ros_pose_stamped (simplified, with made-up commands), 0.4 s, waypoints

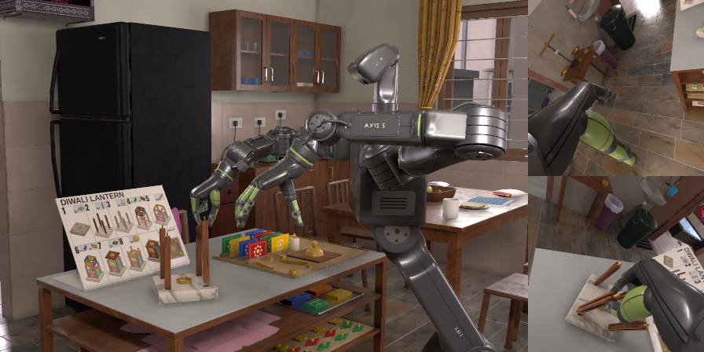R 515 -77 224, 2 4 -100, 95 32 3, 3, tips 16 33 124, 17 58 126, 7 45 63, -10 43 56, -22 41 51. L 314 400 325, 0 0 -100, -100 0 0, 96, tips 15 12 123, 21 -106 124, 4 -106 125, -13 -107 122, -28 -104 102. Base. Camera 285 1632 574, 3 -99 -12, -100 -4 1
right_pose: {position: {x: 0.5153, y: -0.0766, z: 0.2241}, orientation: {x: -0.584, y: -0.812, z: -0.024, w: 0.004}}
right_gripper: {position: 0.0034}
right_thumb: {thumb_x: 0.0157, thumb_y: 0.0330, thumb_z: 0.1242}
right_index: {index_x: 0.0168, index_y: 0.0578, index_z: 0.1257}
right_middle: {middle_x: 0.0065, middle_y: 0.0449, middle_z: 0.0627}
right_ring: {ring_x: -0.0103, ring_y: 0.0429, ring_z: 0.0560}
right_little: {little_x: -0.0219, little_y: 0.0415, little_z: 0.0513}
left_pose: {position: {x: 0.3140, y: 0.4001, z: 0.3252}, orientation: {x: -0.707, y: 0.707, z: -0.003, w: 0.000}}
left_gripper: {position: 0.0960}
left_thumb: {thumb_x: 0.0150, thumb_y: 0.0120, thumb_z: 0.1231}
left_index: {index_x: 0.0211, index_y: -0.1057, index_z: 0.1242}
left_middle: {middle_x: 0.0040, middle_y: -0.1062, middle_z: 0.1253}
left_ring: {ring_x: -0.0125, ring_y: -0.1069, ring_z: 0.1215}
left_little: {little_x: -0.0281, little_y: -0.1044, little_z: 0.1022}
base: {forward: 0.0000, left: 0.0000, turn_left: 0.000}

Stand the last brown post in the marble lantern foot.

right_pose: {position: {x: 0.5146, y: -0.0785, z: 0.2241}, orientation: {x: -0.584, y: -0.811, z: -0.024, w: 0.004}}
right_gripper: {position: 0.0000}
right_thumb: {thumb_x: 0.0180, thumb_y: 0.0484, thumb_z: 0.1191}
right_index: {index_x: 0.0188, index_y: 0.0426, index_z: 0.1197}
right_middle: {middle_x: 0.0065, middle_y: 0.0449, middle_z: 0.0626}
right_ring: {ring_x: -0.0106, ring_y: 0.0423, ring_z: 0.0563}
right_little: {little_x: -0.0215, little_y: 0.0414, little_z: 0.0514}
left_pose: {position: {x: 0.3138, y: 0.3999, z: 0.3254}, orientation: {x: -0.707, y: 0.707, z: -0.003, w: 0.001}}
base: {forward: 0.0001, left: 0.0000, turn_left: 0.000}
